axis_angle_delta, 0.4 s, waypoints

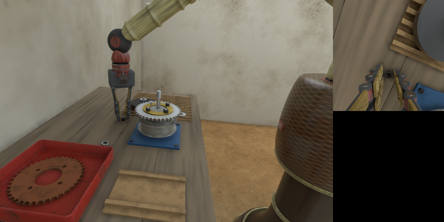R 808 124 27, -1 0 -100, -81 -59 0, 22. Camera 465 744 356, 23 -89 -40, -96 -28 6

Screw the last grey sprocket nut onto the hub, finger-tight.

position: -0.1 -0.1 -0.3; rotation: -0.05 -1.00 0.02 0.3; gripper: 0.9
